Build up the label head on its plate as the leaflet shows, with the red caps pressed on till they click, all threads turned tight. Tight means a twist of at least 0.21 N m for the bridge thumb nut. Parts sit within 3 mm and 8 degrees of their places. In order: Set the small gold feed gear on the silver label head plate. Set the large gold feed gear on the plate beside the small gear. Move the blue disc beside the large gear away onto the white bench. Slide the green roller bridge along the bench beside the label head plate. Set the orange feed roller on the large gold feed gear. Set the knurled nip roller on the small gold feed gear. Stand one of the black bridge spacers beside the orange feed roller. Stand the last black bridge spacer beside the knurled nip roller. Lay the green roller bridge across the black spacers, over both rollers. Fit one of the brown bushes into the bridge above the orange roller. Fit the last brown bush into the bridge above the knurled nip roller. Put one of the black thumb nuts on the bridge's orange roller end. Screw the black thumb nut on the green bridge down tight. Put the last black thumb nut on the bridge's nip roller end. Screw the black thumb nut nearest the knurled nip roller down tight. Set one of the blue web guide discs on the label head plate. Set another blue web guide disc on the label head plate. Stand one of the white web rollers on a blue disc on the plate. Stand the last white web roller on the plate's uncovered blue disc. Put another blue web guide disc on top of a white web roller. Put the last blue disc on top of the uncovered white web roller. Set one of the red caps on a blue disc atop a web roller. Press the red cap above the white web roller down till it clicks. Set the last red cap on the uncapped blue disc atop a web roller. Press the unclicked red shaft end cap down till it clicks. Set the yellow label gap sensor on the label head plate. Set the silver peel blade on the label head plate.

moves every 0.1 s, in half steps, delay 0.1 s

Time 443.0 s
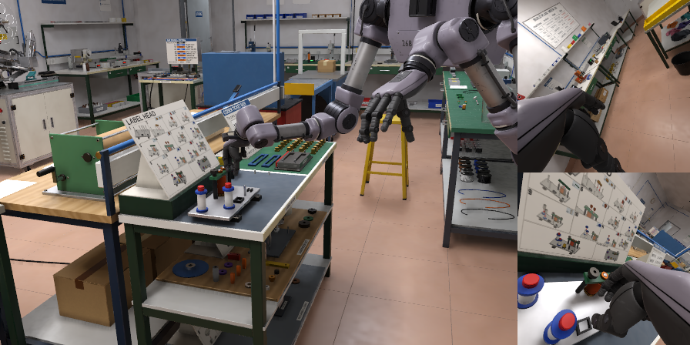C518 R477622642498600504454495589030t515524624i522570626m505569625r489540566l473538559e567580644 L566561492497598479590512541096t515512623i526395624m505394625r484394622l460398603e649571498

R528490607500514500500
R527492608501514498500
R526494606501514498500
R528496607500514500500
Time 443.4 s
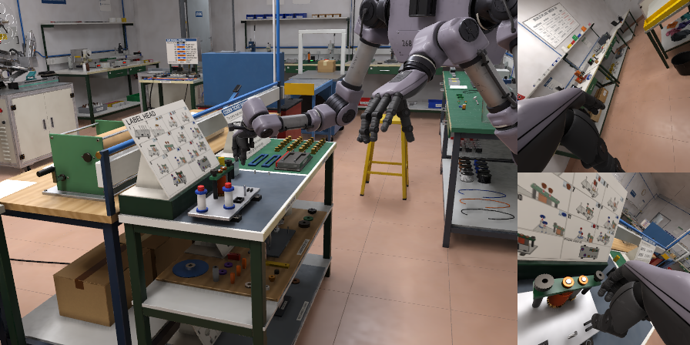C518 R483620665498600504464495593030t515524624i522570626m505569625r489540566l473538560e571577667 L566561492497598480590512541096t515512623i526395624m505394625r484394622l460398603e649571498

R528496610500514500500
R527496611500514500500
R526498606500514500500
R528498607498514499500
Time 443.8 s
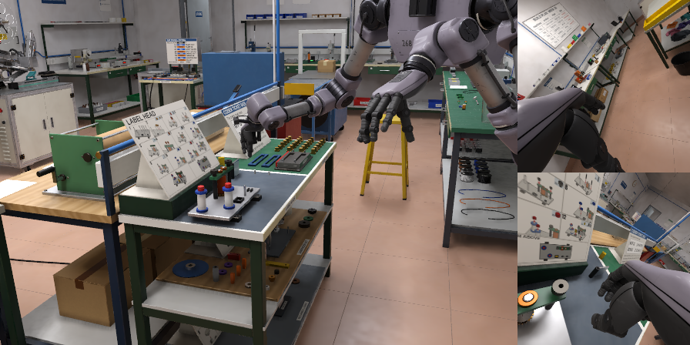C518 R489619687499600505473495596030t515524624i522570626m505569625r489540566l473538560e573565691 L566561492497598480590512541096t515512623i526395624m505394625r484394622l460398603e649571498

R528500610498514499500
R528500610500514500500
R528502607501514498500
R528504607501514498500
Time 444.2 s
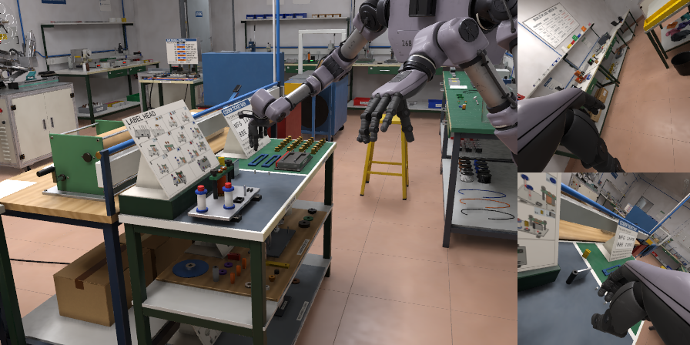C518 R495620710499600504483496598030t515524624i522570626m505569625r489540566l473538560e572542711 L566561492497598480590512541096t515512623i526395624m505394625r484394622l460398603e649571498

R524504602500514500500
R522506589500512500500
R518506570500510500500
R513506543
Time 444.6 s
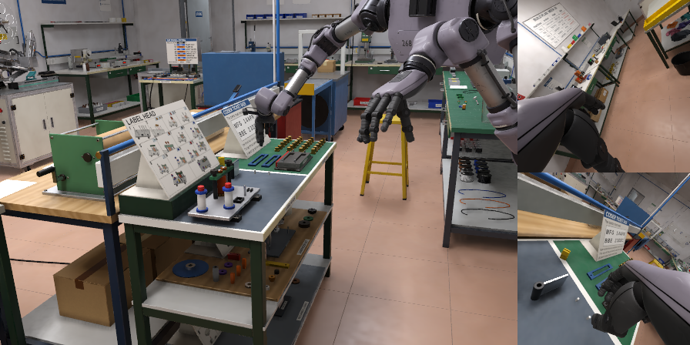C518 R500621731500600504493496600030t515524624i522570626m505569625r489540566l473538560e564520718 L566561492497598479590512541096t515512623i526395624m505394625r484394622l460398603e649571498

hold
R501500506
hold
hold
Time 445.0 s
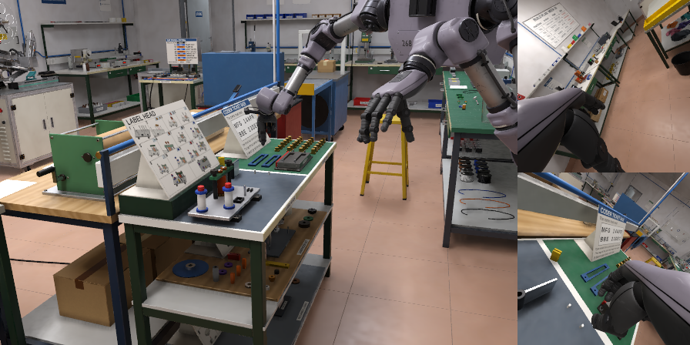C518 R502622737500600504495496600030t515524624i522570626m505569625r489540566l473538560e563517718 L566561492497598479590512541096t515512623i526395624m505394625r484394622l460398603e649571498

B498496502
B495489506
B490478512
B485467519
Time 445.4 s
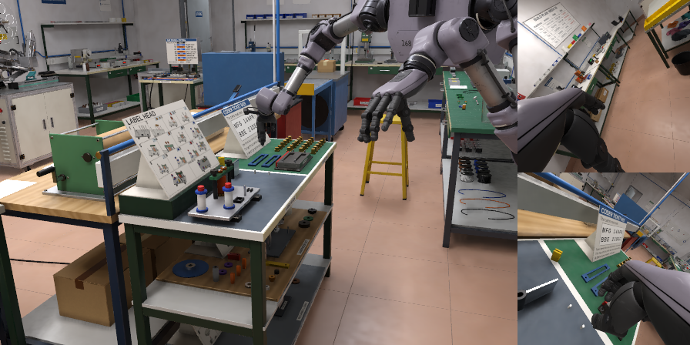C518 R501622737500600504495496600030t515524624i522570626m505569625r489540566l473538560e562518720 L567561492497598479590512541096t515512623i526395624m505394625r484394622l460398603e649571500

B481457525
B478450529
B475443532
B473439535
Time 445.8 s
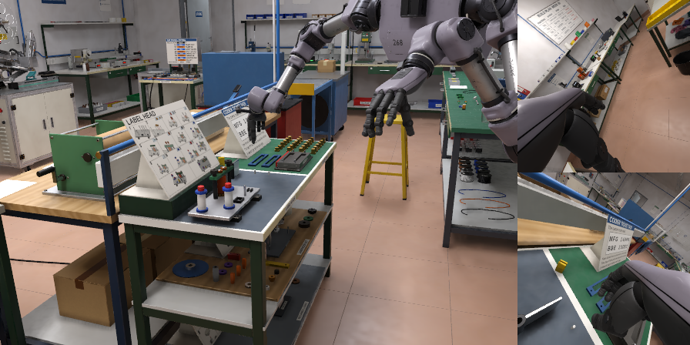C518 R492622745499600504489496599030t515524624i522570626m505569625r489540566l473538560e552518733 L571561505498598479588512547096t515512623i526395624m505394625r484394622l460398603e653571519

B472437536
B473439535
B475441533
B477446531
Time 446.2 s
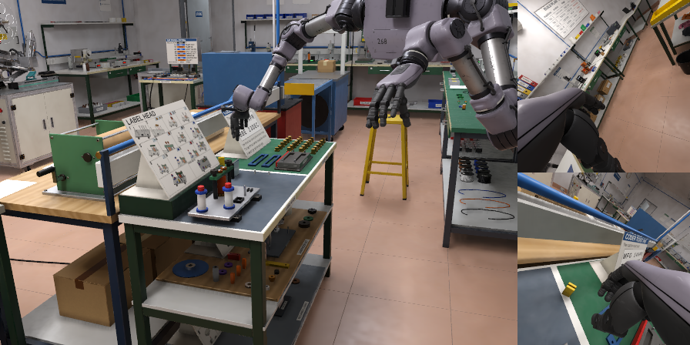C518 R473622758499600504479496598030t515524624i522570626m505569625r489540566l473538560e534518752 L577561527500598479583512555096t515512623i526395624m505394625r484394622l460398603e657571550

B480453527
B483463522
B487471516
B492482510
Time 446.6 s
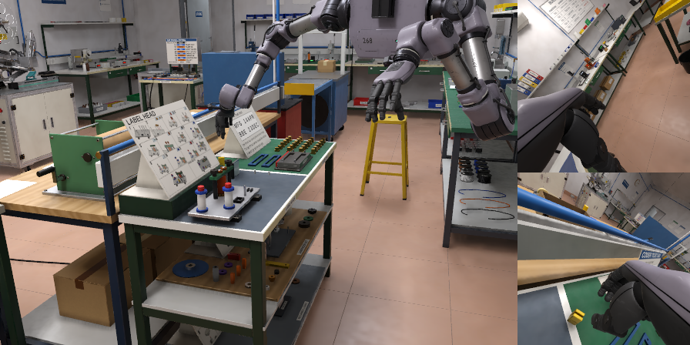C518 R455621768499600504470496595030t515524624i522570626m505569625r489540566l473538560e519518765 L580561547502598479577512563096t515512623i526395624m505394625r484394622l460398603e658571574

hold
hold
hold
hold
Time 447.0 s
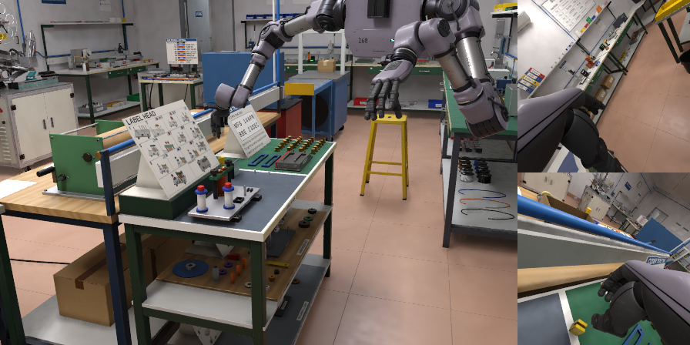C518 R452622769499600504468496595030t515524624i522570626m505569625r489540566l473538560e515517768 L580561551502598479576512564096t515512623i526395624m505394625r484394622l460398603e658571579

hold
hold
hold
R500498500500506500500t500499500i500501500m500501500
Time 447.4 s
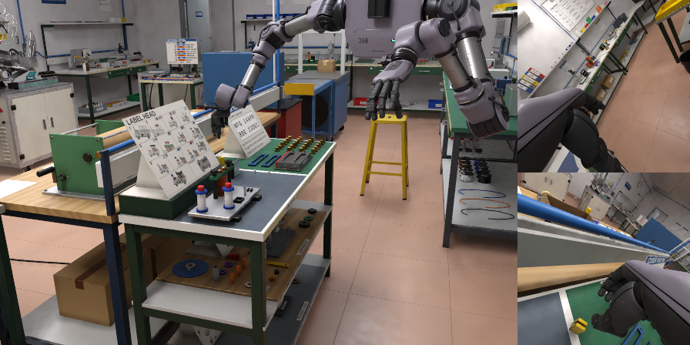C518 R452622769499600504468496595030t515524624i522570626m505569625r489540566l473538560e516517768 L580561551502598479576512564096t515512623i526395624m505394625r484394622l460398603e658571579

R500496500500512500500
R500494500500518500500m500501500
R500494500500522500500
R500494500500526500500
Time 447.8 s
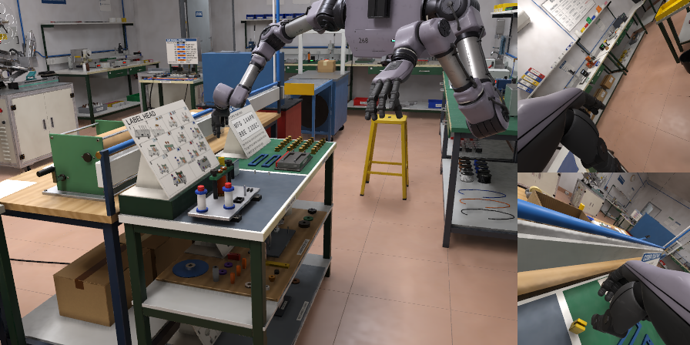C518 R452621770499600504476496597032t515524624i523570626m505570625r489540566l473538560e516519768 L580561551502598479576512564096t515512623i526395624m505394625r484394622l460398603e658571579

R501494498500526500500
R500492500500522500500
R500496500500516500500
R502512501500502500500
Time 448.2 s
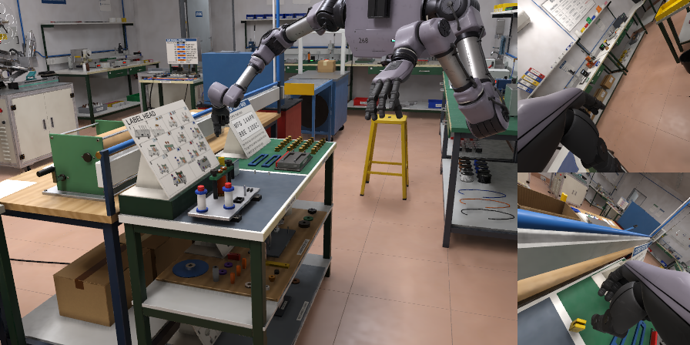C518 R452619769500600504494496600032t515524624i523570626m505570625r489540566l473538560e517524767 L580561551502598479576512564096t515512623i526395624m505394625r484394622l460398603e658571579

R506532501500486500500
R511550502500474500500
R509560501500470500500
R509562501500472500500
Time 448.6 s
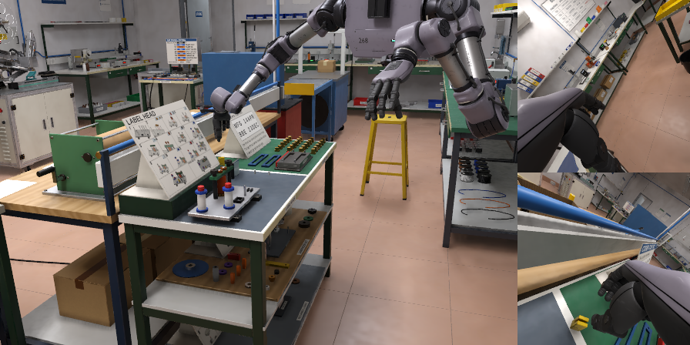C518 R453627770500600504484496599032t515524624i523570626m505570625r489540566l473538560e522533767 L580561551502598479576512564096t515512623i526395624m505394625r484394622l460398603e658571579

R507558500500478500500
R504544500499486502500
R502528501501492503500
R501516503
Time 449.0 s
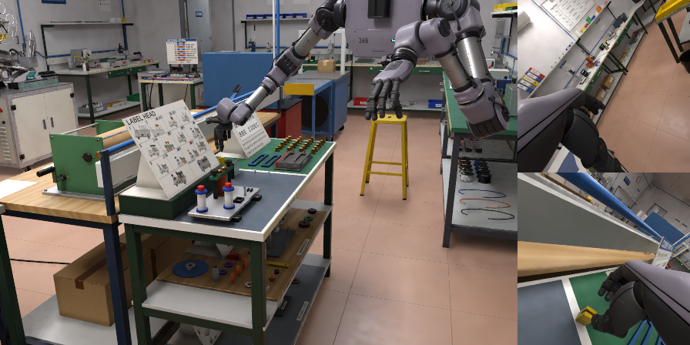C518 R454637770499600503470497595032t515524624i523570626m505570625r489540566l473538560e530546763 L580561551502598479576512564096t515512623i526395624m505394625r484394622l460398603e658571579

R500508500
hold
R500500500
hold
hold
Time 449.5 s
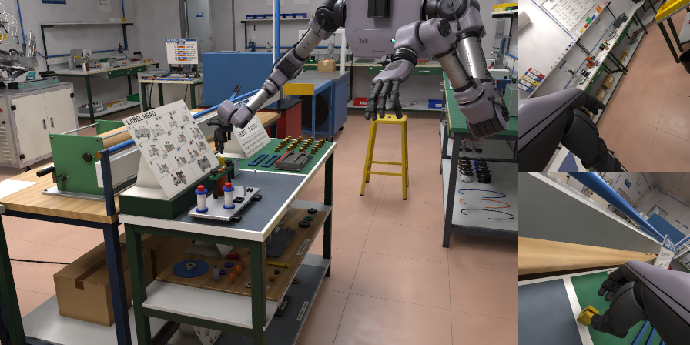C518 R454639770499600504470496595032t515524624i523570626m505570625r489540566l473538560e532549762 L580561551502598479576512564096t515512623i526395624m505394625r484394622l460398603e658571579

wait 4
R501500498
hold
hold
hold
R500516500
R500532500498498499500
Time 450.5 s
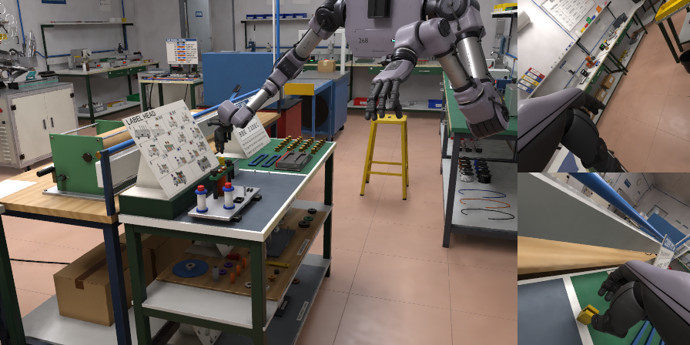C518 R454639770499600504470496595032t515524624i523570626m505570625r489540566l473538560e532549762 L580561551502598479576512564096t515512623i526395624m505394625r484394622l460398603e658571579

R503542499
R502538501500498500500
R502530501
R503522499
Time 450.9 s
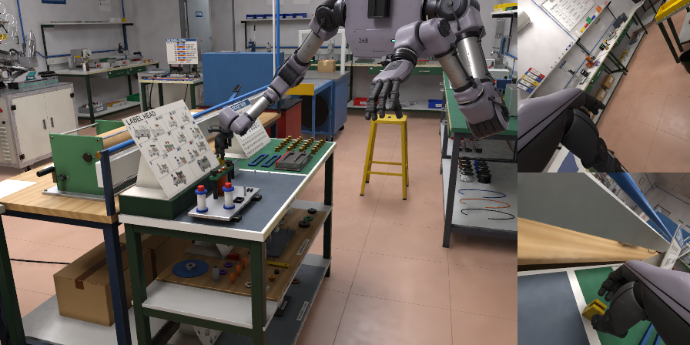C518 R455647770499600503468497595032t515524624i523570626m505570625r489540566l473538560e533556756 L580561551502598479576512564096t515512623i526395624m505394625r484394622l460398603e658571579

hold
R500504500
hold
Rt500502500i500497500m500498500
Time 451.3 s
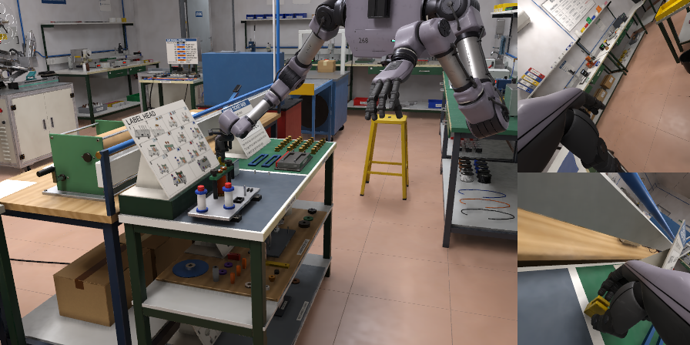C518 R455649770499600503468497595032t515524624i523570626m505570625r489540566l473538560e534559753 L580561551502598479576512564096t515512623i526395624m505394625r484394622l460398603e658571579

Rt500505500i499494500m500495500
Rt500508500i499491500m500491500
Rt500510500m500489500
Rt500509500i499493500m500495500
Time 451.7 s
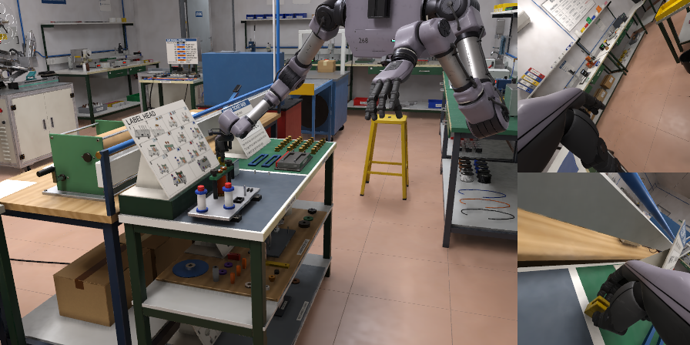C518 R455649770499600503468497595019t515529624i522564626m505564626r489540566l473538560e534559753 L580561551502598479576512564096t515512623i526395624m505394625r484394622l460398603e658571579

Rt500499500i500496500
Rt501506497i500494498m500496497r500500499l500500499
Rt502515495i499491497m500492496r500500497l500500497
Rt503522492i499490496m500490495
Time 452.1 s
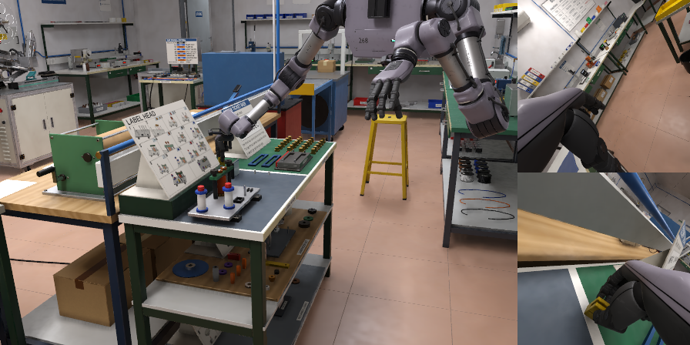C518 R455649770499600503468496595015t515531624i522560626m505560625r489540565l473538559e534559753 L580561551502598479576512564096t515512623i526395624m505394625r484394622l460398603e658571579

R500500500m500492496r500500497
Rt502521492i499489496m500490496r500500497l500500498
Rt502520493l500500498
Rr500500497l500500498
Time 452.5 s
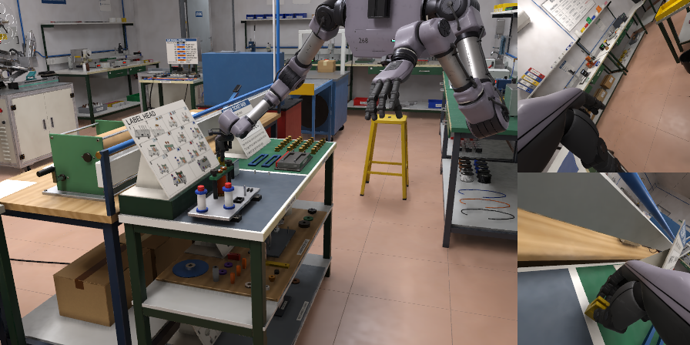C518 R455649770499600503468496595013t515533624i522560626m505560625r489540561l473538556e534559753 L580561551502598479576512564096t515512623i526395624m505394625r484394622l460398603e658571579

R500496500r500501497l500500498
R501482498500498500500
R503464492r500501498l500501498
R515450469500492500500
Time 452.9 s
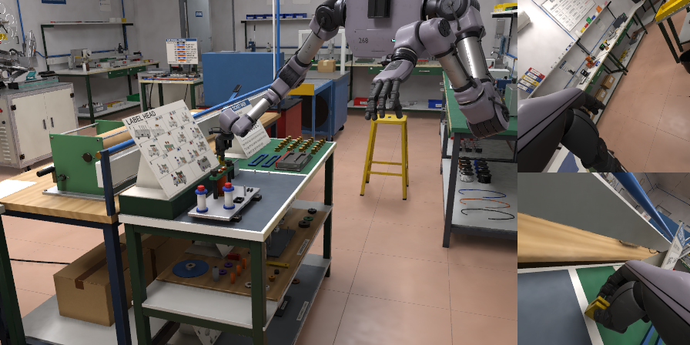C518 R455648769499600503468497595013t515532624i522560626m505560625r488541558l473538554e534557755 L580561551502598479576512564096t515512623i526395624m505394625r484394622l460398603e658571579

R528446440500486500500r500501498l500501498
R539450418501482498500
R540456409499480497500
R539462404498480499500r500501499l500501499
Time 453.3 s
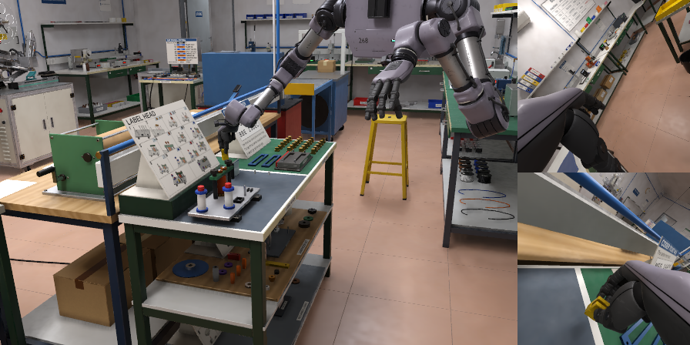C518 R461636756498600504458496591013t515532624i522560626m505560625r488542556l473539552e535548765 L580561551502598479576512564096t515512623i526395624m505394625r484394622l460398603e658571579

R540466402498480499500
R537470398500478500500
R534472396500478500500
R533476398498478499500
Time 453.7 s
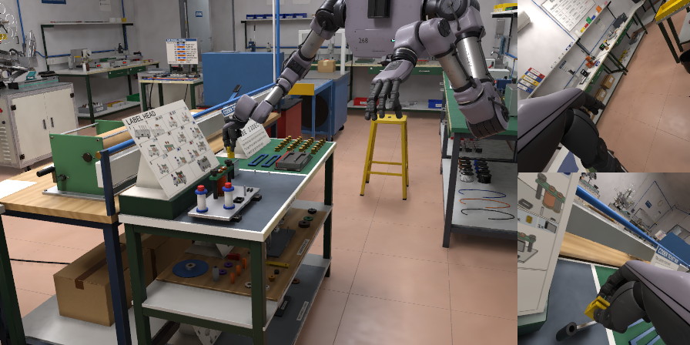C518 R469628736498600504445496583013t515532624i522560626m505560625r488543555l472540551e540550765 L580561551502598479576512564096t515512623i526395624m505394625r484394622l460398603e658571579

R531476394498478499500
R529478393500478500500
R527482392500478500500
R526486394500476500500
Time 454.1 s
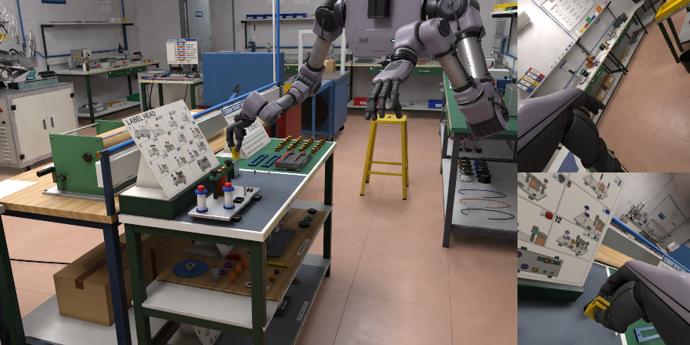C518 R475623714497600503432496573013t515532624i522560626m505560625r488543555l472540551e550565753 L580561551503598479576512564096t515512623i526395624m505394625r484394622l460398603e657571579

R523486392500476500500
R520490392500478500500
R517492390500478500500
R515496392500478500500
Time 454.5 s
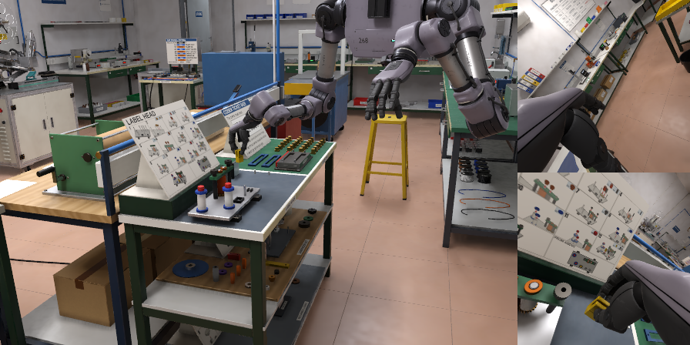C518 R480621691497600503421496561013t515532624i522560626m505560625r488543555l472540551e562579731 L580561551503598479576512564096t515512623i526395624m505394625r484394622l460398603e657571579

R514500391498478499500
R510506393498478499500
R508512392499476502500
R506522395499478502500
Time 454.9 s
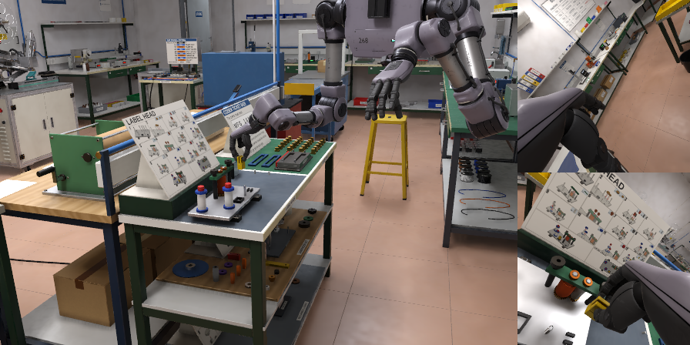C518 R482621668497600503412496547013t515532624i522560626m505560625r488543555l472540551e569584707 L580561551503598479576512564096t515512623i526395624m505394625r484394622l460398603e657571579

R506534400498480499500
R501546418498484499500
R500552439499488502500
R501546468499492502500
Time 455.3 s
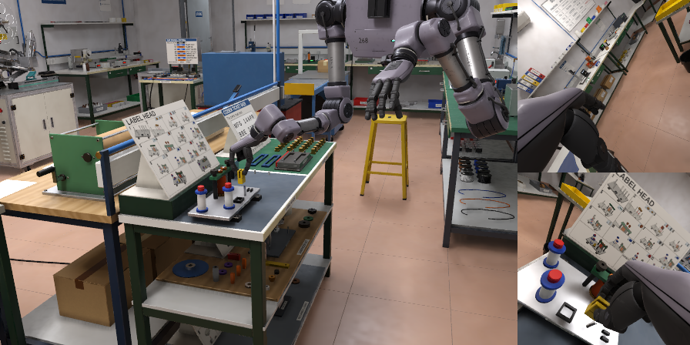C518 R483629648497600502406496535013t515532624i522560626m505560625r488543555l472540551e572583690 L580561551503598479576512564096t515512623i526395624m505394625r484394622l460398603e657571579

R501536487
R499522497
R497510501
hold
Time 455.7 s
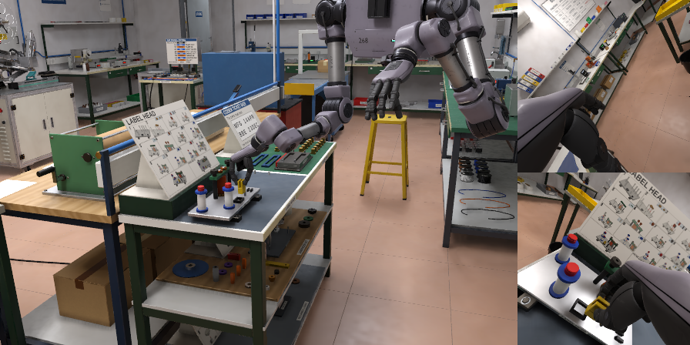C518 R483635645496600502406496532013t515532624i522560626m505560625r488543555l472540551e571583688 L580561551502598479576512564096t515512623i526395624m505394625r484394622l460398603e658571579

hold
hold
R492506486497498501500
R484512473493494503500
R486514477i499488496m500491497
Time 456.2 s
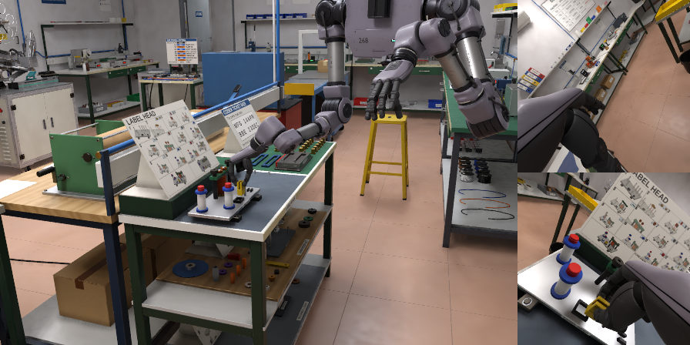C518 R482636643496600500405496532013t515532624i522560626m505560625r488543555l472540551e571583688 L580561551502598479576512564096t515512623i526395624m505394625r484394622l460398603e658571579

R495512492
R500510500
R500510500
R500508500
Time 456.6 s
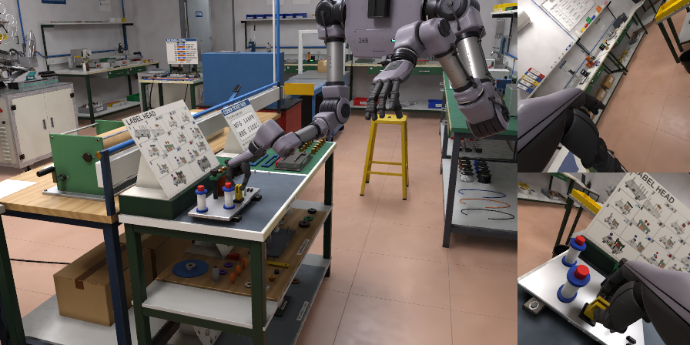C518 R480639642495600499405496530013t515532624i522560626m505560626r488543555l472540551e569583687 L580561551502598479576512564096t515512623i526395624m505394625r484394622l460398603e658571579

R500508500
hold
hold
hold
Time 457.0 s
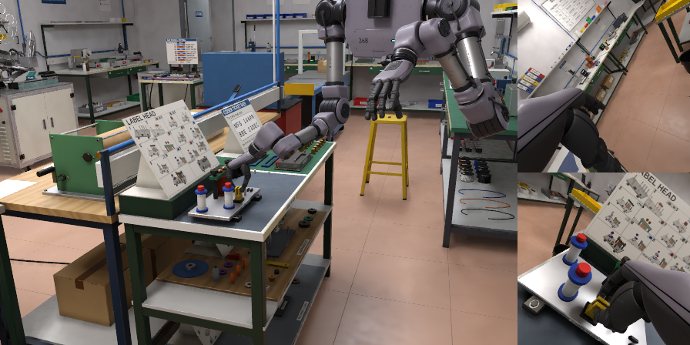C518 R480640642495600499405496530013t515532624i522560626m505560626r488543555l472540551e569583687 L580561551502598479576512564096t515512623i526395624m505394625r484394622l460398603e658571579

R500504500
R500508500t501515495i499491497m500493497
Rt500505499i500497499m500498499
R498502499t500499500i500501500m500501500
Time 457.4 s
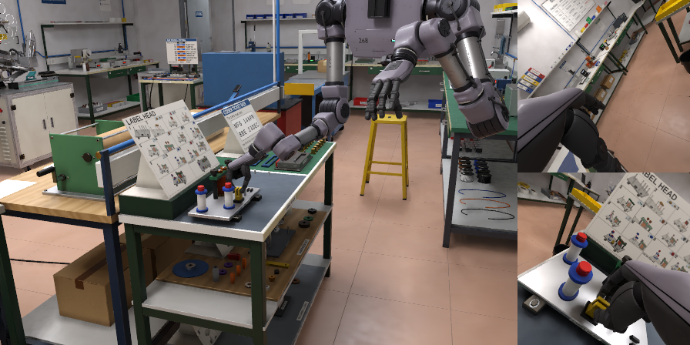C518 R480641642495600499405496530013t515532624i522560626m505560626r488543555l472540551e568583687 L580561551502598479576512564096t515512623i526395624m505394625r484394622l460398603e658571579

hold
Ri500501500m500501500
Rt500500499i500501500m500501500
Rt500498500i500503500m500503500
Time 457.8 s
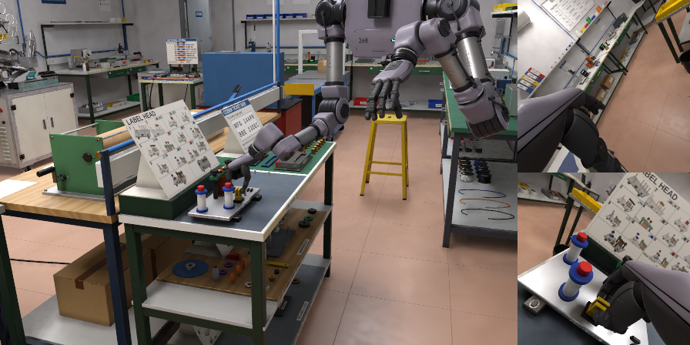C518 R480641641495600499405495530017t515530624i522562626m505562626r488543555l472540551e568583687 L580561551502598479576512564096t515512623i526395624m505394625r484394622l460398603e658571579

Rt500494500i501506500m500507500r500499503l500499502
Rm500505500r500499505l500498505
Rt500497500r500499505l501498506
Rt500501500r500499506l500499505
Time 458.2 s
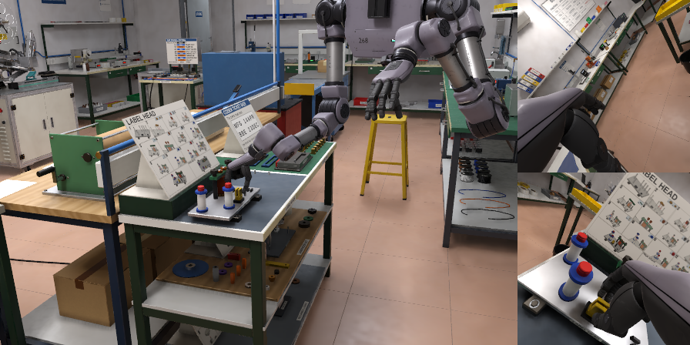C518 R480641641495600499405495530028t515525624i522567626m505567626r488542559l473538554e568583687 L580561551502598479576512564096t515512623i526395624m505394625r484394622l460398603e658571579

Ri500500499r500499505l500500504
Rr500499505
hold
hold
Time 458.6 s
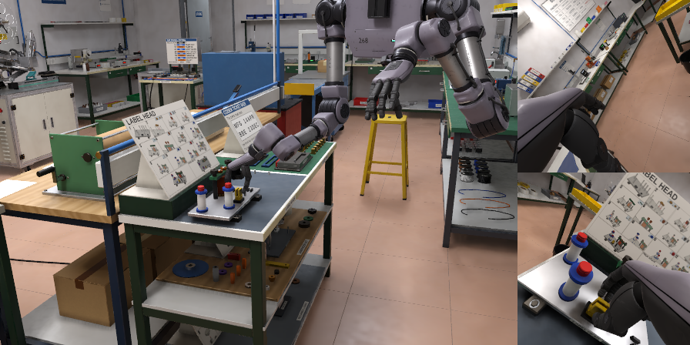C518 R480641641495600499405496530026t515526624i522568625m505567626r489540565l473538559e568583687 L580561551502598479576512564096t515512623i526395624m505394625r484394622l460398603e658571579

R506482506t500502500i500497500m500496499
R510466518t500503500
R521464546503502499500t501500500i500501500m500499499
R531470576t501505499i500499500m500497499r500500499
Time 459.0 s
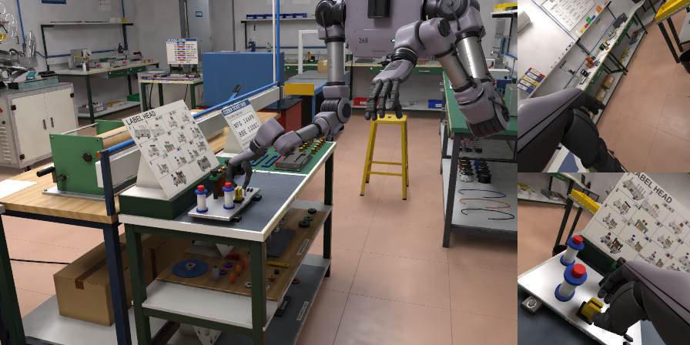C518 R481637644495600499405495530022t515528624i522565625m505564625r489540566l473538559e570583688 L580561551502598479576512564096t515512623i526395624m505394625r484394622l460398603e658571579

R536478593t500500501m500500501r500499500
R535484602t500502500i500499500m500499500r500499500
R527488604t500509498i500496499m500496499r500500498l500500499
R521492603t500501500i500501500m500499500r500501500l500500501
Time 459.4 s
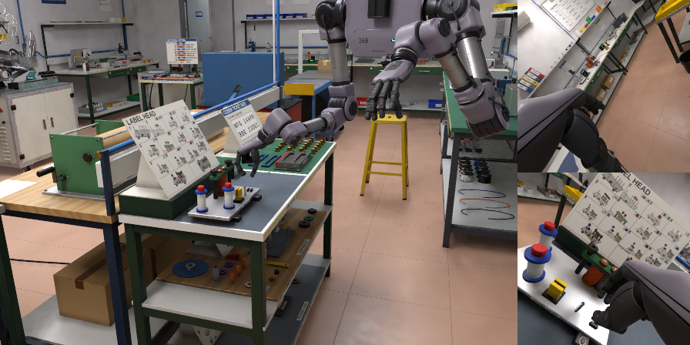C518 R489632663495600500405495531020t515530624i522565625m505563625r489539566l473538559e579583704 L580561551502598479576512564096t515512623i526395624m505394625r484394622l460398603e658571579

R514494606502502501500t500498501i500499501m500501501
R508496609m500503501l500500501
R497496607r500500501
R490498607503500499500t500499500
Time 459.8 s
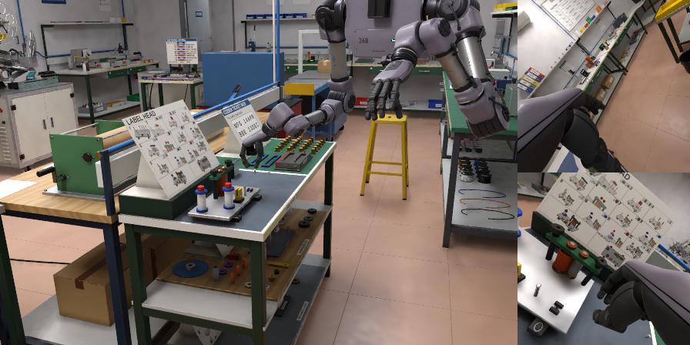C518 R491631686495600500405495531019t515530625i522564626m505564625r489541566l473538560e581579727 L580561551502598479576512564096t515512623i526395624m505394625r484394622l460398603e658571579

R483500603
R478502604
R469502603502502501500
R462502603
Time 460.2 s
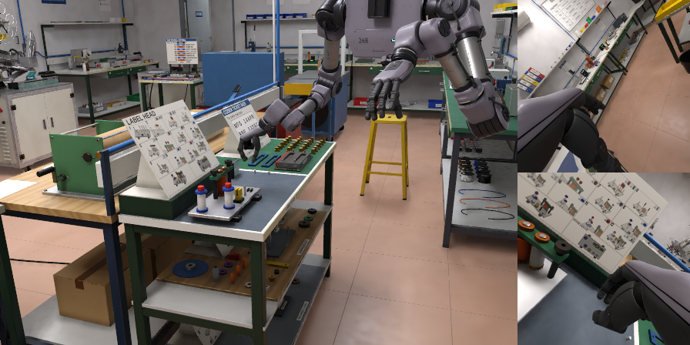C518 R488631708495600501405495531020t515530625i522564626m505564625r489540566l473538560e572567753 L580561551502598479576512564096t515512623i526395624m505394625r484394622l460398603e658571579

R454502596
R452504593
R453506579
R459508566
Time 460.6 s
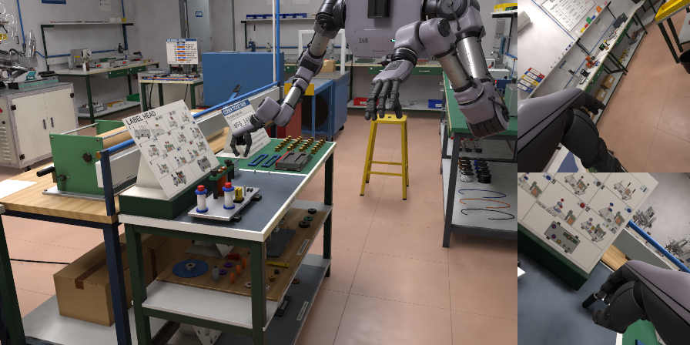C518 R479632728495600502405494532020t515530625i522564626m505564625r489540566l473538560e554547771 L580561551502598479576512564096t515512623i526395624m505394625r484394622l460398603e658571579

R471508543
R480506528
R492504514502500501500
R496502507
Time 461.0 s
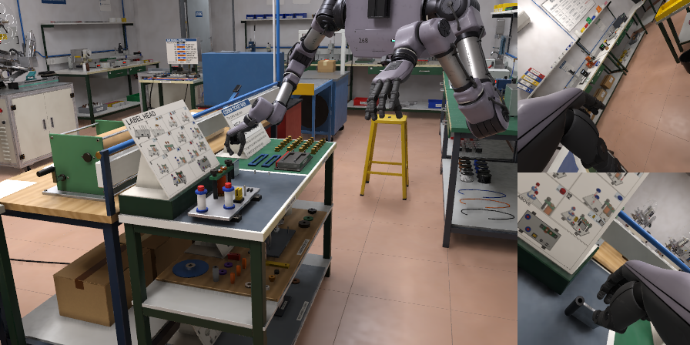C518 R473634736495600502405494532020t515530625i522564626m505564625r489540566l473538560e546539775 L580561551502598479576512564096t515512623i526395624m505394625r484394622l460398603e658571579

hold
hold
hold
R498508503
R496518507500502500500
